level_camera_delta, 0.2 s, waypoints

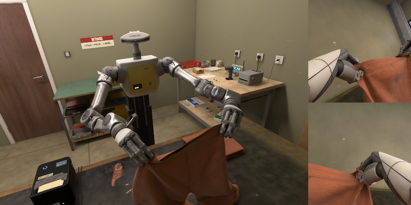R -51 403 440, 65 57 -50, 3 -68 -74, 0, tips 19 52 132, 27 62 137, 5 58 135, -12 52 132. L 238 403 547, -45 63 -63, -3 70 72, 0, tips 19 -53 131, 27 -64 137, 6 -58 135, -11 -53 131. Base. Camera 768, -3 42 91, 100 8 0

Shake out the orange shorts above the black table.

R473508497501499501500t504534479i492469485m501487492r500500500 L474508498502500500500t504469481i493530486m500512494r500499500 B500500500
